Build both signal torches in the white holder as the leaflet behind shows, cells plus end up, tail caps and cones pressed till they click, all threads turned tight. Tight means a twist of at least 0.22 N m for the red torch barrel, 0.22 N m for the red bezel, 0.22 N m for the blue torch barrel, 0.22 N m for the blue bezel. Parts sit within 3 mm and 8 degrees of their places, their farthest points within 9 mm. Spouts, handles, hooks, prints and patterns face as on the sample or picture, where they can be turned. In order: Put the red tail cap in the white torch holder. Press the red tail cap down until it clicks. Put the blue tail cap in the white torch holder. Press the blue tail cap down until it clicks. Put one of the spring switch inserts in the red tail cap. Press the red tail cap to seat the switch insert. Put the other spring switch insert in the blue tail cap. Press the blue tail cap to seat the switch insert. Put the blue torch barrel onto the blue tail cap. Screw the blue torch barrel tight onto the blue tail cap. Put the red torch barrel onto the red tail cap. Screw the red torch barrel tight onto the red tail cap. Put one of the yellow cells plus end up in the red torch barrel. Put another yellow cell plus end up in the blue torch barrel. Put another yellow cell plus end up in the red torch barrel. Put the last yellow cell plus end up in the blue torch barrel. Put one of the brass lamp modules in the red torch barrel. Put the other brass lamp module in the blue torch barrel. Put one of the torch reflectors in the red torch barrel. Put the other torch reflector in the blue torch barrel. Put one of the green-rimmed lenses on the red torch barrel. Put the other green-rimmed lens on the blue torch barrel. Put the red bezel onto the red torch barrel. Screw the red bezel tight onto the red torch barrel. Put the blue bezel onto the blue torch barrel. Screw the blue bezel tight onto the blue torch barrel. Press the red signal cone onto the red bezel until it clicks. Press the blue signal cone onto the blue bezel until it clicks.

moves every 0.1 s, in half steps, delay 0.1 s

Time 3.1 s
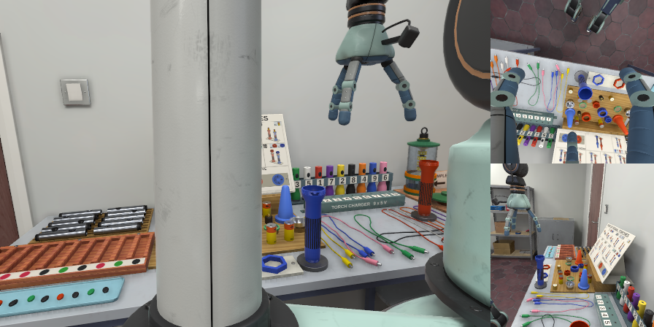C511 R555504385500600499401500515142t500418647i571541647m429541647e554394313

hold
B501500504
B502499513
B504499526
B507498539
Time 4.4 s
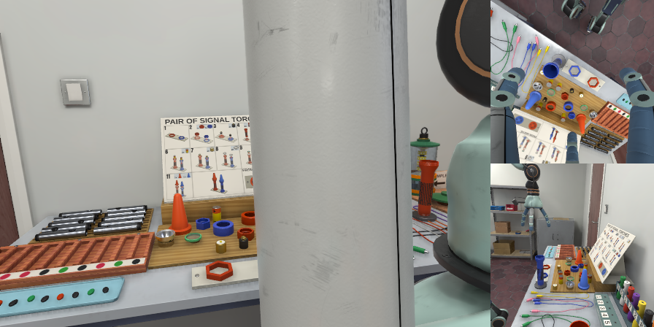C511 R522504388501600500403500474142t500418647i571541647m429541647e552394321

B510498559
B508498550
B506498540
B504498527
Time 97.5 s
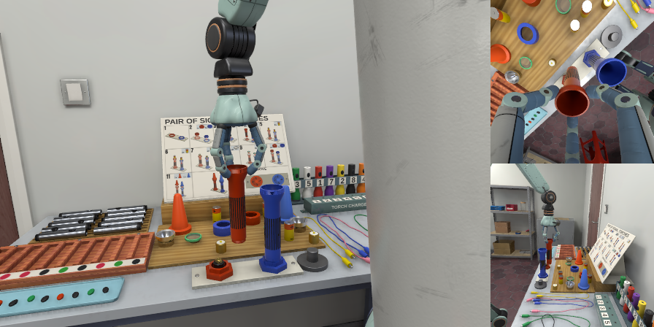C511 R494531397501600500544499410044t500470646i526515646m475515646e531406350

R460522461
R480518479
hold
hold
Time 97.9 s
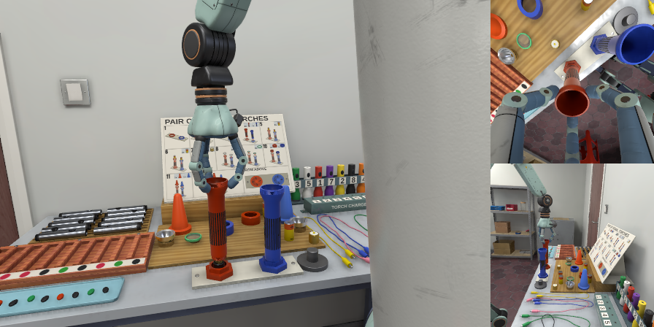C511 R486535389500600499550499413044t500470646i526515646m475515646e526407348

Ri483488493m517490493
hold
R500504500
R500514500502500499500
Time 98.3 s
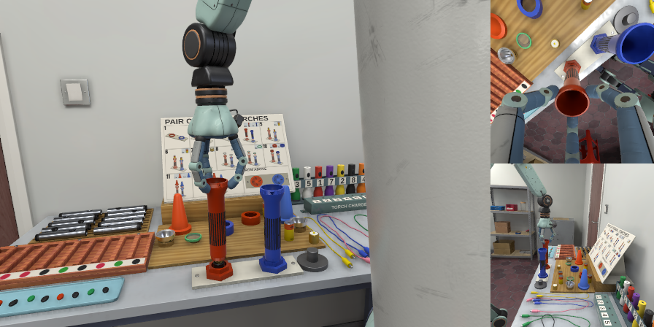C511 R486535389500600499550499413044t500470646i526515646m475515646e526407348

R498520501
R498518501
R500512500
R502508499
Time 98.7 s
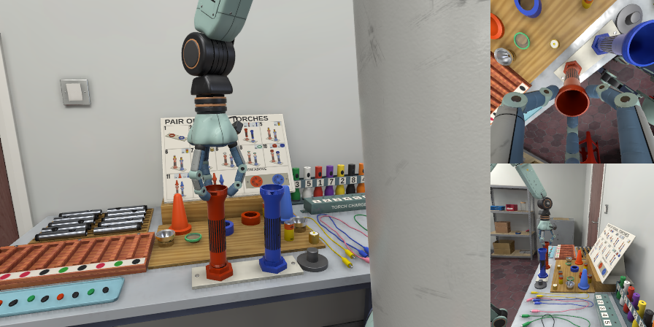C511 R486539389500600500550500413044t500470646i526515646m475515646e524409350

R500506500500514500500
R500502500500536500500
R500502500500566500500
R501502502500594500500
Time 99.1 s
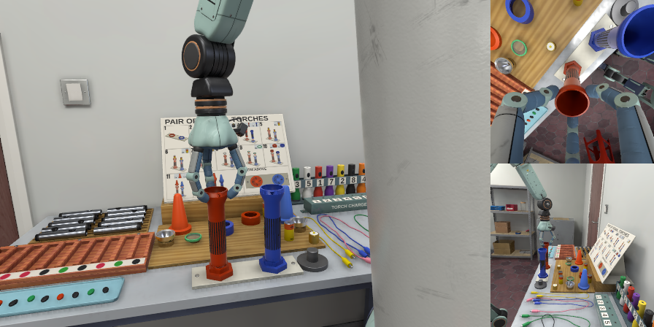C511 R486540389500600500532500405044t500470646i526515646m475515646e524409351

R501502502500612500500
R500502500500618500500
R500502500500618500500i481489492m516489493
R501502502500618500500
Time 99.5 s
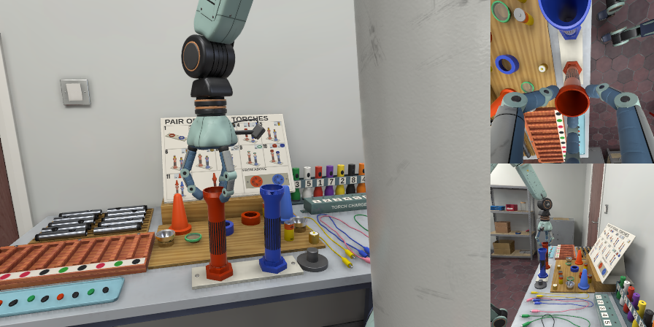C511 R486540389500600500452500412044t500470646i527515646m475515646e524409351

R501502502500618500500
R500502500500620500500
R500502500500618500500
R501502502501616502500
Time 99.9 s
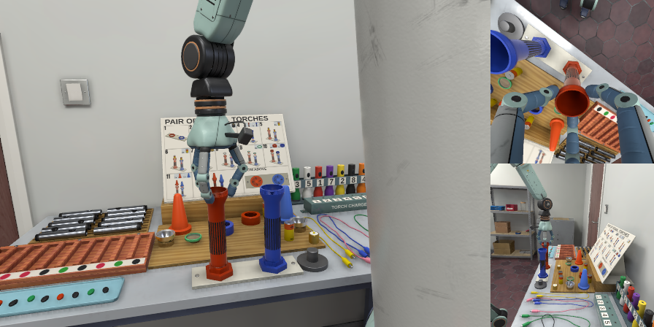C511 R486540389501600500402501482044t500470646i526515646m475515646e524409351

R501502502501618502500
R500502500500616500500
R500502500500618500500
R501502502500614500500
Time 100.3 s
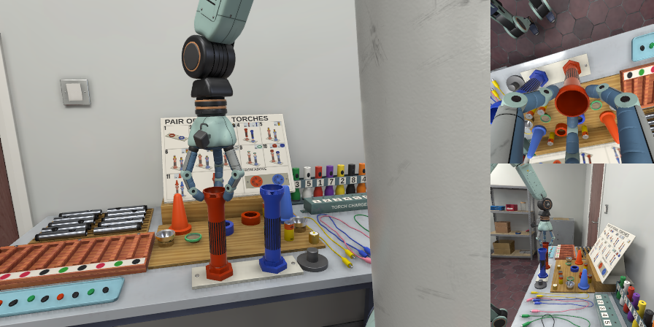C511 R486540389500600500424500565044t500470646i526515646m475515646e524409351

R501502502500616500500
R500502500500618500500
R500502500501616502500
R501502502501616502500
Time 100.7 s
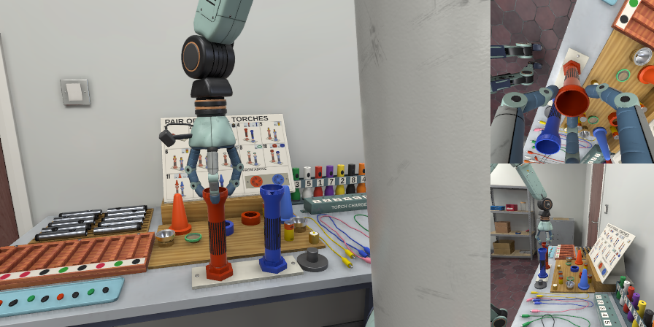C511 R486540389501600500501500600044t500470646i526515646m475515646e524410351

R501500502500618500500
R500500500500616500500
R500502500500618500500
R500500500500616500500
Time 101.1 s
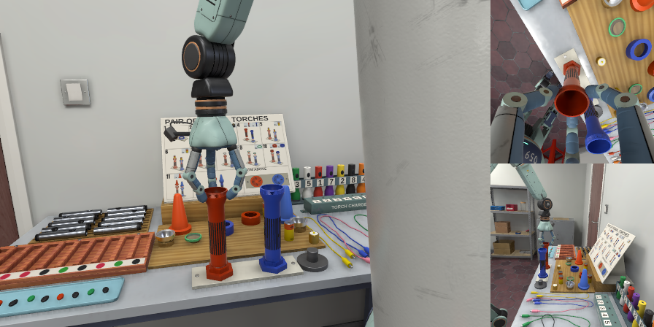C511 R486540389501600500578500562044t500470646i526515646m475515646e524409351

R500500500500618500500
R500502500501618502500
R500500500501602502500
R500500500500580500500
